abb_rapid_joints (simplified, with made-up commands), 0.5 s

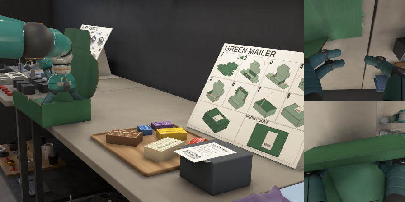R joints 94 32 -79 75 88 -82 -111, 523 -29 19, -1 0 -100, -99 12 1, 73, tips 0 -44 145, 12 46 146, -12 46 146. L joints 91 67 -87 79 89 -60 -64, 621 325 48, 31 -2 -95, 13 99 2, 42, tips 0 29 129, 12 -34 132, -12 -27 131. Torso joints 467. Base. Camera 46 -1297 385, 53 81 -23, 84 -55 1
T_ROB_R: MoveAbsJ [94.3,31.5,-78.7,74.8,88.5,-82.4,-110.7], v10, fine, tool0;
T_ROB_R: g_MoveTo 73.1;
T_ROB_R: Set_thumb [0.0,-43.9,145.2];
T_ROB_R: Set_index [11.5,46.3,146.1];
T_ROB_R: Set_middle [-11.5,46.3,146.1];
T_ROB_L: MoveAbsJ [91.4,66.6,-86.7,78.7,89.4,-59.5,-63.6], v10, fine, tool0;
T_ROB_L: g_MoveTo 42.2;
T_ROB_L: Set_thumb [0.0,28.7,129.4];
T_ROB_L: Set_index [11.5,-33.9,132.2];
T_ROB_L: Set_middle [-11.5,-27.3,130.5];
Set_torso [467.1];
Set_base [0.0,0.0,0.0];

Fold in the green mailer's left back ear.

T_ROB_R: MoveAbsJ [93.9,31.5,-79.2,74.9,87.7,-81.8,-110.2], v20, fine, tool0;
T_ROB_R: g_MoveTo 73.5;
T_ROB_R: Set_thumb [0.0,-46.1,145.5];
T_ROB_R: Set_index [11.5,45.0,146.2];
T_ROB_R: Set_middle [-11.5,45.1,146.2];
T_ROB_L: MoveAbsJ [87.2,68.9,-77.4,78.7,107.0,-55.9,-106.7], v150, fine, tool0;
T_ROB_L: g_MoveTo 43.3;
T_ROB_L: Set_thumb [0.0,30.7,129.4];
T_ROB_L: Set_index [11.5,-29.4,130.3];
T_ROB_L: Set_middle [-11.5,-29.9,130.5];
Set_torso [465.8];
